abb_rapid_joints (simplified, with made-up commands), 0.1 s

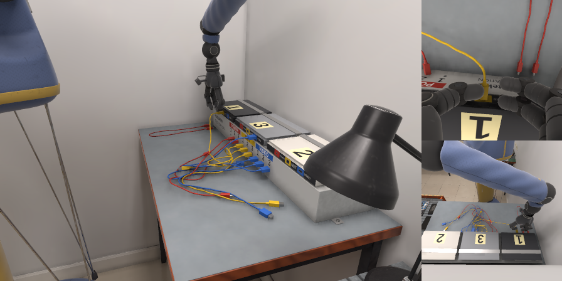R joints 92 32 -110 97 -70 -6 89, 806 -167 122, 9 -2 -100, 42 91 2, 21, tips 0 -23 159, 15 21 160, -15 21 159. Torso joints 857. Camera -112 -1038 464, 66 65 -36, 70 -71 -1
MoveAbsJ [92.4,32.3,-109.8,96.6,-70.1,-5.8,89.0], v10, fine, tool0;
g_MoveTo 21.1;
Set_thumb [0.0,-22.9,159.2];
Set_index [15.2,20.6,159.5];
Set_middle [-15.2,20.7,159.3];
Set_torso [856.9];

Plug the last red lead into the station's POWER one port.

MoveAbsJ [91.2,28.8,-108.4,93.5,-69.5,-4.5,90.6], v300, fine, tool0;
g_MoveTo 26.3;
Set_thumb [0.0,-25.6,158.5];
Set_index [15.2,23.5,160.0];
Set_middle [-15.2,23.7,160.3];
Set_torso [857.8];
